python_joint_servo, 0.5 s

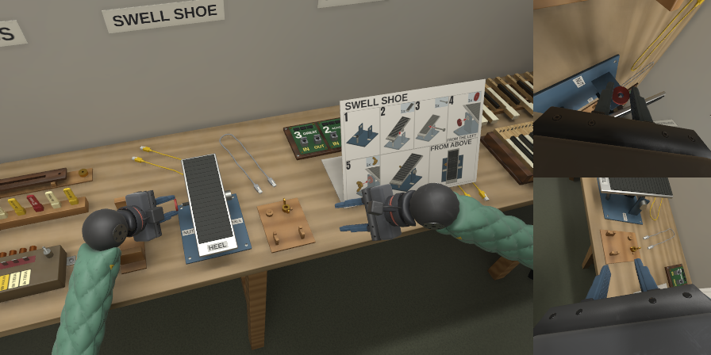R joints 68 48 -49 124 -108 72 -31, 734 -110 150, 52 54 -66, 80 -4 60, 43. L joints 53 41 -29 94 -102 68 101, 938 266 76, 53 -64 -56, 69 -5 72, 29. Torso joints 482. Base. Camera 317 224 881, 61 -21 -77, -31 -95 2
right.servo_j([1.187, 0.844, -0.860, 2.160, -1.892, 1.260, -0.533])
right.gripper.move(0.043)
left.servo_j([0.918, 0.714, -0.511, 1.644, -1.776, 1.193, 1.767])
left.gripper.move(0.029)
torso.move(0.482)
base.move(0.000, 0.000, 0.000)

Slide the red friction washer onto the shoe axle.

left.servo_j([0.909, 0.710, -0.512, 1.644, -1.780, 1.183, 1.779])
left.gripper.move(0.000)
